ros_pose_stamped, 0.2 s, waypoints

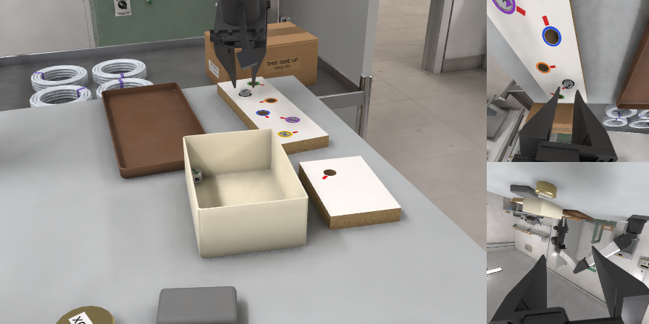R 193 -91 125, 48 84 -26, -85 37 -37, 75. L 514 442 43, 13 34 -93, -97 24 -4, 26. Camera 387 -381 363, 13 86 -49, 99 -16 -1
right_pose: {position: {x: 0.1926, y: -0.0906, z: 0.1251}, orientation: {x: -0.527, y: 0.594, z: 0.195, w: 0.575}}
right_gripper: {position: 0.0750}
left_pose: {position: {x: 0.5136, y: 0.4416, z: 0.0426}, orientation: {x: -0.611, y: 0.770, z: 0.096, w: 0.158}}
left_gripper: {position: 0.0258}

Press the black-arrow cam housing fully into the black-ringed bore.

right_pose: {position: {x: 0.1927, y: -0.0907, z: 0.1250}, orientation: {x: -0.527, y: 0.595, z: 0.195, w: 0.575}}
left_pose: {position: {x: 0.5138, y: 0.4433, z: 0.0449}, orientation: {x: -0.611, y: 0.769, z: 0.095, w: 0.161}}
left_gripper: {position: 0.0257}
